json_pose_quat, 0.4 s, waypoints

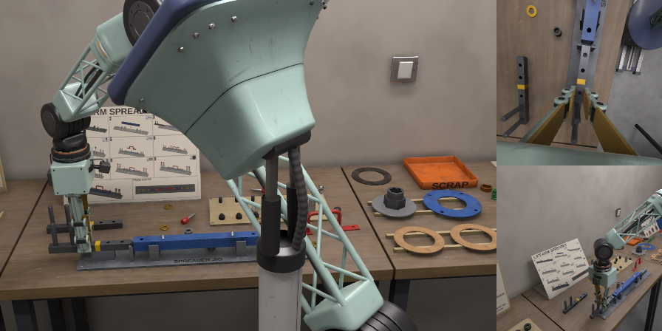R 820 225 57, 0 0 -100, -89 46 0, 19. Base. Camera -490 549 869, 77 -48 -42, -53 -85 0
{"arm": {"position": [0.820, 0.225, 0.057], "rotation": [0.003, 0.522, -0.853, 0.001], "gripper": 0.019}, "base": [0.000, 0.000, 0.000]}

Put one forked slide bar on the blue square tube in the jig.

{"arm": {"position": [0.804, 0.193, 0.059], "rotation": [0.002, 0.522, -0.853, 0.001], "gripper": 0.000}}
